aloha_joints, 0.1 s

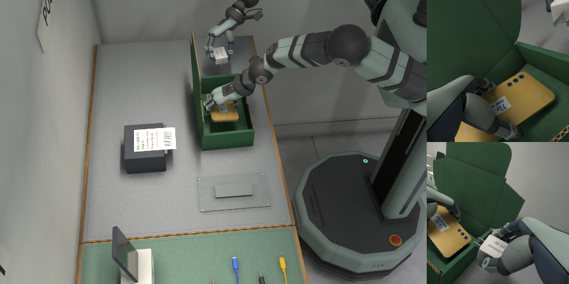R joints 138 35 6 107 -20 -2 -23, 560 -181 911, 6 55 -83, 97 15 17, 35, tips 14 14 105, 17 62 106, 4 61 106, -11 61 102. L joints 125 -8 37 91 31 4 12, 571 -28 849, 1 -14 -99, -100 1 -1, 71, tips 13 2 105, 17 -84 105, 3 -79 105, -11 -78 102. Torso joints 641. Base. Camera 717 939 1935, -8 -61 -79, -99 12 1
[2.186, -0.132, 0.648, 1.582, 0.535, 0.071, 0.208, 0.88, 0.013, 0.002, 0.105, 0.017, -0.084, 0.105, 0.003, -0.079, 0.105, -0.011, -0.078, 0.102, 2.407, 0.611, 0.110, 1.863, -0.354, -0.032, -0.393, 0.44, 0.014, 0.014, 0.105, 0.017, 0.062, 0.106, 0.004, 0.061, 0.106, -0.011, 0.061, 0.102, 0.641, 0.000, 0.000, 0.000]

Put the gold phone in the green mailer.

[2.128, -0.149, 0.626, 1.569, 0.522, 0.121, 0.213, 0.69, 0.012, -0.019, 0.106, 0.017, -0.068, 0.107, 0.003, -0.076, 0.105, -0.011, -0.075, 0.102, 2.409, 0.611, 0.109, 1.865, -0.354, -0.031, -0.393, 0.25, 0.014, 0.031, 0.101, 0.017, 0.053, 0.104, 0.004, 0.055, 0.104, -0.010, 0.061, 0.102, 0.641, 0.000, 0.000, 0.000]
